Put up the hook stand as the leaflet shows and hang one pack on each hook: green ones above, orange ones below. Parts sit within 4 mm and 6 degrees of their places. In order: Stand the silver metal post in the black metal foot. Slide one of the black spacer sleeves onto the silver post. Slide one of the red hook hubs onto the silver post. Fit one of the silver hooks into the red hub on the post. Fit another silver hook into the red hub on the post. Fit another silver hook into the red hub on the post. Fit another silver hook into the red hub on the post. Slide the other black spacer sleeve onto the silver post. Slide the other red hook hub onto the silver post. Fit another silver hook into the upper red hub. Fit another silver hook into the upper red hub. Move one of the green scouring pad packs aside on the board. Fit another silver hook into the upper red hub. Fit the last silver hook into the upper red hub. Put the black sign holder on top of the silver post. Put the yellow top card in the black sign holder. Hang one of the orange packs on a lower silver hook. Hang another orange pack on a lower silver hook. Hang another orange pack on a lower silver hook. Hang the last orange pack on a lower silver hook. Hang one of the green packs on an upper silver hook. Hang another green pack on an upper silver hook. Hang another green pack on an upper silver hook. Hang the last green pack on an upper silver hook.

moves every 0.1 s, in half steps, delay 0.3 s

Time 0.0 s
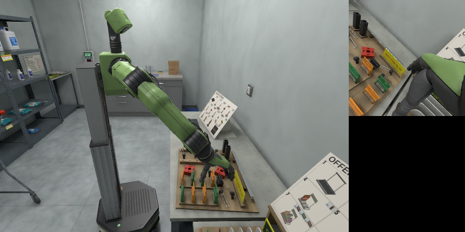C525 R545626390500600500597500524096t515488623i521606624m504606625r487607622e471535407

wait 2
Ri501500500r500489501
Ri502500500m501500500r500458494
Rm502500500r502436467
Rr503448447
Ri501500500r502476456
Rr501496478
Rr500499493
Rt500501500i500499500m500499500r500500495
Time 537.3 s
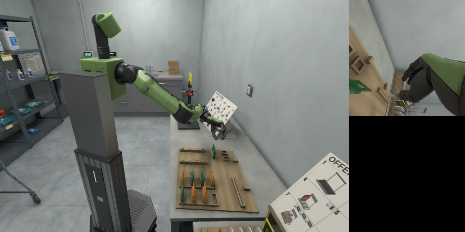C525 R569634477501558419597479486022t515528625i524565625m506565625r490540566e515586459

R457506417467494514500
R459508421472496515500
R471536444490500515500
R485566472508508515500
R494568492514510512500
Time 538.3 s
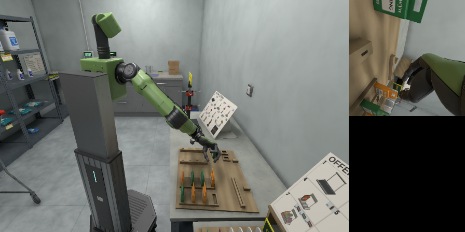C525 R555650448494536407600500493022t515528625i524565625m506565625r490540566e506586445

R500500500
R499504492
R498508477500498500500
R497512466498498499500
R497512461
R497512463
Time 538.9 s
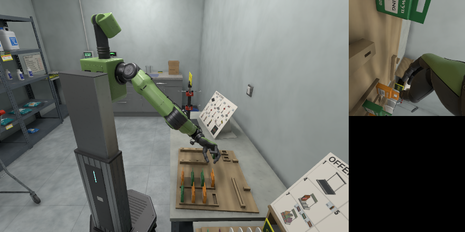C525 R555651448493536407600501493022t515528625i524565625m506565625r490540566e505586445

R499512470
R498508477
R497506482
R497506485
R497506485
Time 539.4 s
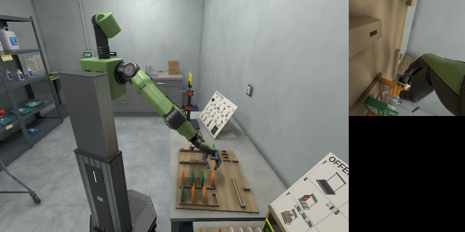C525 R554654438494535406600500494022t515528625i524565625m506565625r490540566e503585441

hold
hold
hold
hold
hold
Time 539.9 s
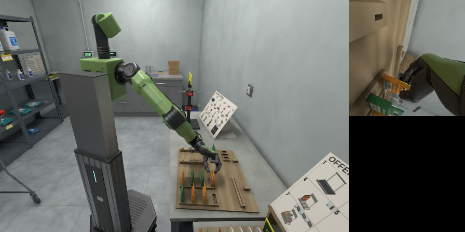C525 R554656434494535407600500494022t515528625i524565625m506565625r490540566e503584440

R502498501
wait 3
Rt500506500i500495500m500496500
hold
Rt500506500i500495500m500496500
Rt500506500i500495500m500496500
Rt500505500i500495500m500496500
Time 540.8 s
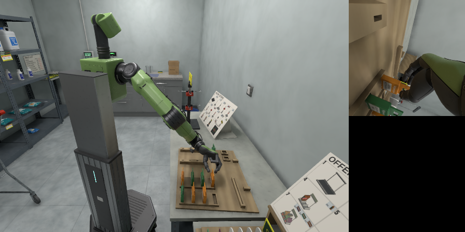C525 R554656434495535407600500494021t515529625i524565625m506564625r490540566e503584440

Rt500505500i500495500m500496500
Rt500506500i500494500m500495500
Rt500501499i500499499m500495500
Rm500495500
Rt500504499i499496499m501500500
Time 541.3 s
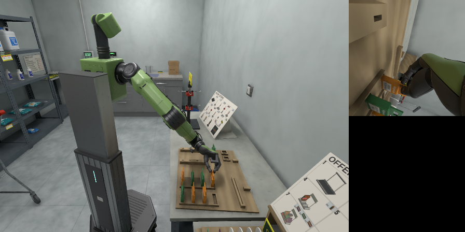C525 R554656434495535406600500494005t515538625i524557626m506558625r490540566e503584440

Rt500510498i499494499m500499499
Rt501514496i498492498m500498498r500500497
Rm499496498
R499496502t501513495i499493498m499494497r500500497
R500482500t500510496i499494498m499495497r500500497e500482500
